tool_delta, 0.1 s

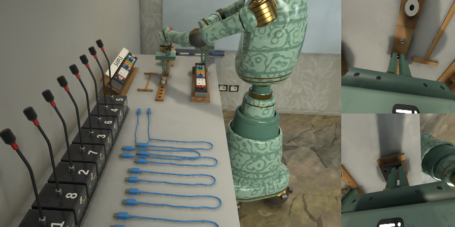R 203 602 1815, 0 100 0, 100 0 -7, 8. L -21 648 1750, 0 100 -1, -100 0 7, 8. Base. Camera 1474, 1 47 88, 100 -1 0

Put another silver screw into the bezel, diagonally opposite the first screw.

R500501503500500500492 L502499484500500500493 B500500500
